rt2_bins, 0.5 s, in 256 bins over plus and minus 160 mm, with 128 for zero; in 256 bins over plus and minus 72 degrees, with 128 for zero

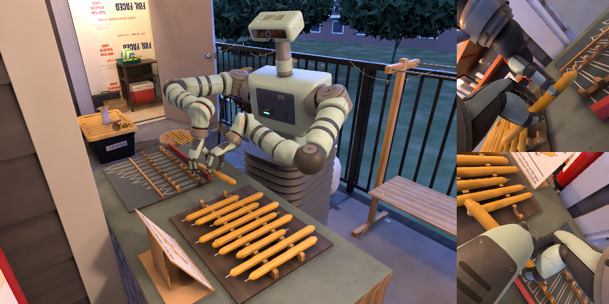R 483 -30 951, -39 1 -92, 92 1 -39, 29, tips 12 18 104, 17 60 105, 3 60 105. L 478 16 945, 31 1 -95, -95 1 -31, 15, tips 12 -26 104, 17 -53 105, 4 -53 105. Base. Camera 1080 711 1468, -63 -64 -44, -70 71 -4

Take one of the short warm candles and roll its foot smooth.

0 126 128 124 128 128 129 162 128 128 128 128 128 128 128 128 128 128 128 128 128 128 128 254 128 128 128 128 128 128 128 128 128 128 128 128
